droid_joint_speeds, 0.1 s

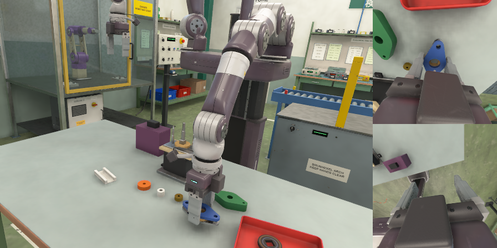R joints 36 3 29 107 -1 40 -36, 325 -383 369, 0 -1 -100, 0 -100 1, 94. L joints 9 85 15 43 0 37 86, 558 266 36, 1 0 -100, 100 9 1, 53. Torso joints 879. Base. Camera 1006 547 438, -75 -58 -31, -63 77 7

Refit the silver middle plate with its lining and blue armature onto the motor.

[0.00, 0.00, 0.00, 0.00, 0.00, 0.00, 0.00, 0.00, -0.08, -0.94, 0.34, 0.75, 0.00, -0.15, 0.08, 0.58, 0.000, 0.000, 0.000, 0.00]
